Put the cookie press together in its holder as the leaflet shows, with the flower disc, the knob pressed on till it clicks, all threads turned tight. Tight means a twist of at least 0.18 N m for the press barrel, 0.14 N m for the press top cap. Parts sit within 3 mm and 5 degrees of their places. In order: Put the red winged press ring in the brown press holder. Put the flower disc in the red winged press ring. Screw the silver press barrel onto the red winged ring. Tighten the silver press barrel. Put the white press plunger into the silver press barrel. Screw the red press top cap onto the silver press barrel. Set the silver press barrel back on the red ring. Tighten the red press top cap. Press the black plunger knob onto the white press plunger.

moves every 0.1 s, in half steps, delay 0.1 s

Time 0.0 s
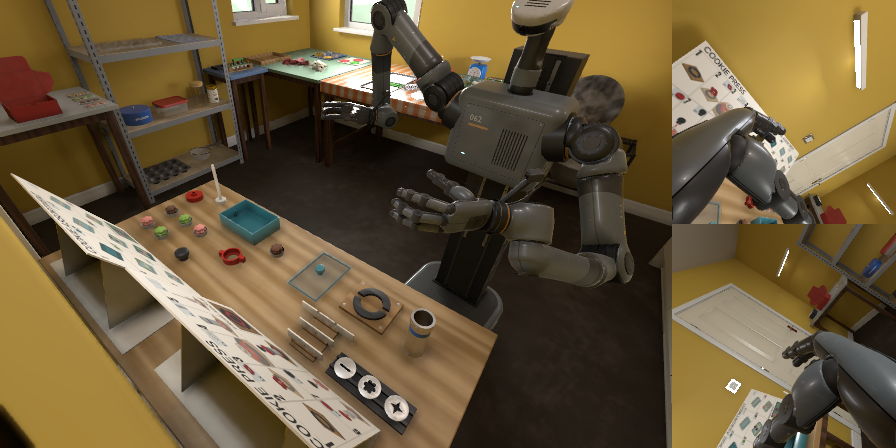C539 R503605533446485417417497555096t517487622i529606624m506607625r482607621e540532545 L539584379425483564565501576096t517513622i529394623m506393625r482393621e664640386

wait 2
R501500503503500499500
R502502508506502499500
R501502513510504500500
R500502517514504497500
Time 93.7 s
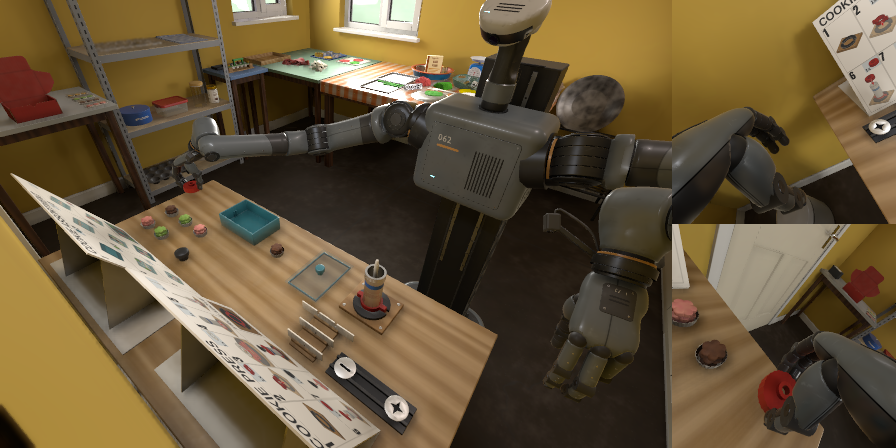C539 R376650490500600500405500532050t516512624i526578625m506579624r487540560e487617502 L580612308497600494549506587060t517492624i527415624m506416625r487460567e681562355

hold
Rr500501499
hold
R500496500
R505476496500496500500r500501499
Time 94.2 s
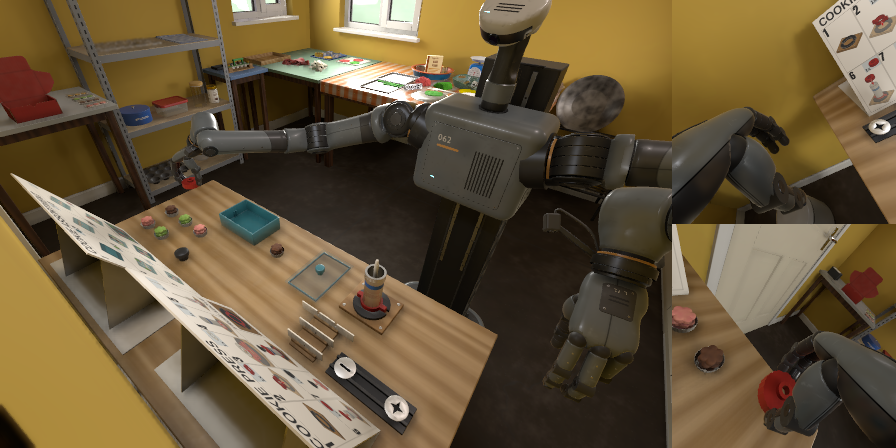C539 R376648490500600500405500532050t516512624i526578625m506579625r487542557e487616503 L580612308497600494549506587060t517492624i527415624m506416625r487460567e681562355

R512452489501492503500
R535432473502486511500
R558424455501480520500
R574428435501476530500
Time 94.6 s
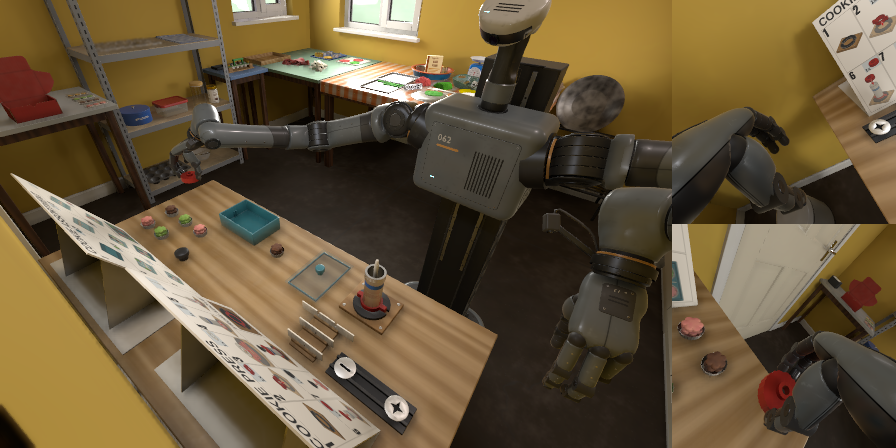C539 R379639487496600500404496526050t516512624i526578625m506579625r486543557e489616507 L580612308497600494549506587060t517492624i527415624m506416625r487460567e681562355

R584436422501472537500
R582448413500466534500
R578458405501462530500
R573466398504460519500e520512516
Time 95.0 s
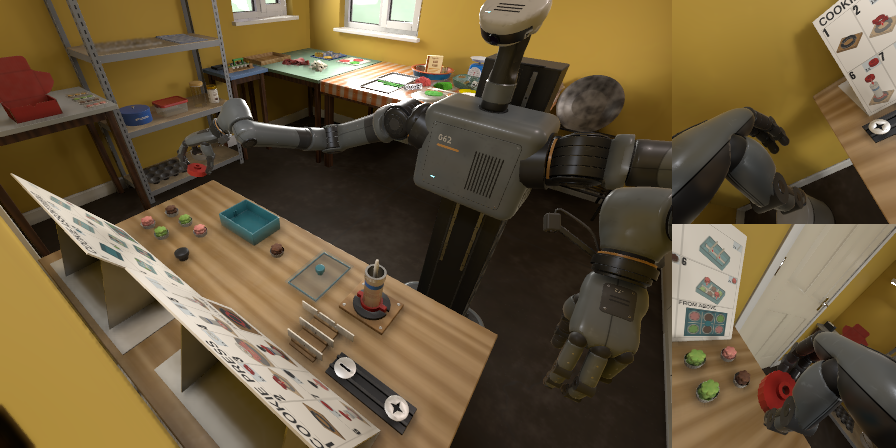C539 R395625471471596499404471505050t516512624i526578625m506579625r486543556e500623518 L580612308497600495549506587060t517492624i527415624m506416625r487460567e681562355

R570472395505458511500e504498508
R570474393505458503500e493490500
R571478394506458499500e485486494
R575482396506460499500e481486489
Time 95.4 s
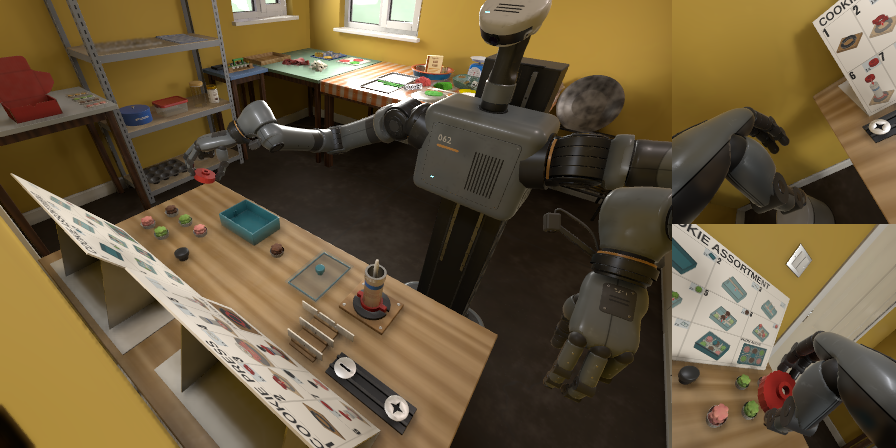C539 R410618448462592492411462476050t516512624i526578625m506579625r486543556e502624520 L580612308497600494549506587060t517492624i527415624m506416625r487460567e681562355

R580484399504460498500e480486486
R585488406505462496500e480486486
R591490407505462496500e480488484
R596492411502464497500e479490481
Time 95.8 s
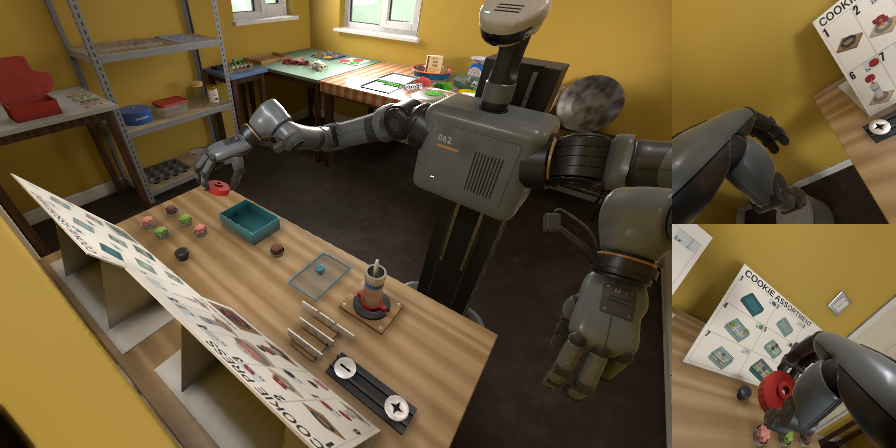C539 R426615427466593487421464450050t516512624i526578625m506579625r486543556e498621517 L580612308497600494549506587060t517492624i527415624m506416625r487460567e681562355

R598492415502466497500
R599494420502466497500
R601494421503466495500
R604496424508468488500
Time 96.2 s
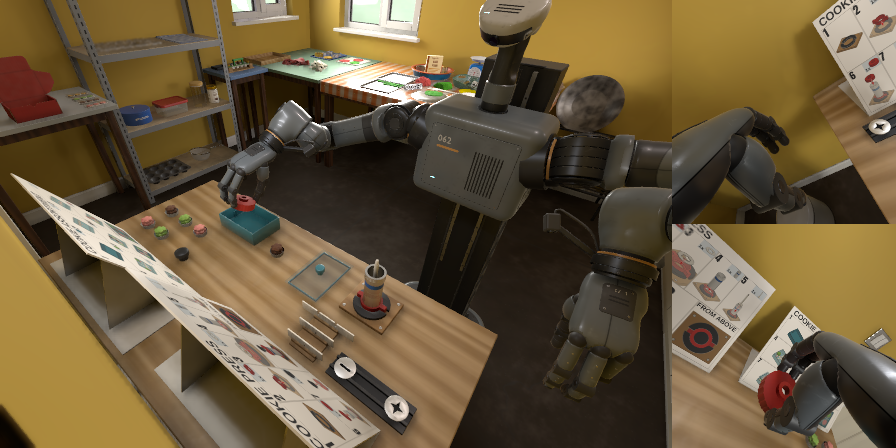C539 R447613408472594482436467431050t516512624i526578625m506579625r486543556e493618512 L580612308497600494549506587060t517492624i527415624m506416625r487460567e681563355

R607496426514470483500
R610498433519470479500
R613498439521472480500
R615500446519474484500
